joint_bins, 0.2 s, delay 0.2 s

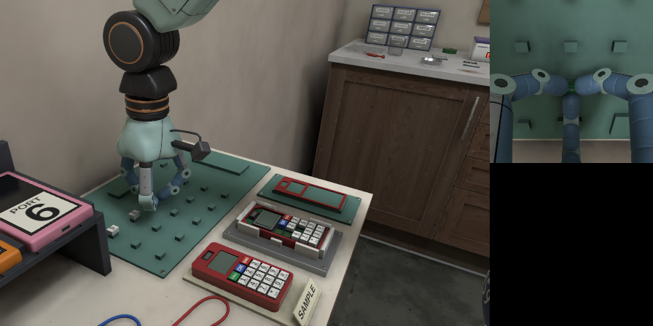R joints -3 46 83 -1 43 -52, 562 34 12, 0 0 -100, 55 83 0, 9, tips 0 -12 133, 11 6 133, -11 6 133. Torso joints 280. Base. Camera 252 431 345, 33 -82 -46, -92 -40 6

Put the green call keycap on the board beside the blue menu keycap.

128 117 144 128 123 128 0 128 128 128 128 128 128 128 128 128 128 128 128 128
